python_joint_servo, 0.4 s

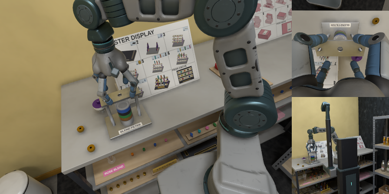R joints 29 -88 16 83 0 81 4, 411 258 186, 0 0 -100, 57 82 0, 92, tips 0 -56 158, 55 0 157, 0 55 157, -55 0 157. Torso joints 573. Base. Camera -35 208 553, 72 -7 -69, -20 -97 -11
arm.servo_j([0.511, -1.532, 0.287, 1.447, -0.007, 1.409, 0.064])
arm.gripper.move(0.092)
arm.move_thumb(0.000, -0.056, 0.158)
arm.move_index(0.055, 0.000, 0.157)
arm.move_middle(0.000, 0.055, 0.157)
arm.move_ring(-0.055, 0.000, 0.157)
torso.move(0.573)
base.move(0.000, 0.000, 0.000)

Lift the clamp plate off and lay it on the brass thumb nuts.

arm.servo_j([0.539, -1.562, 0.306, 1.494, -0.005, 1.341, 0.063])
arm.gripper.move(0.081)
arm.move_thumb(0.000, -0.049, 0.157)
arm.move_index(0.047, 0.000, 0.156)
arm.move_middle(0.000, 0.047, 0.156)
arm.move_ring(-0.047, 0.000, 0.156)
base.move(0.000, 0.000, -0.001)
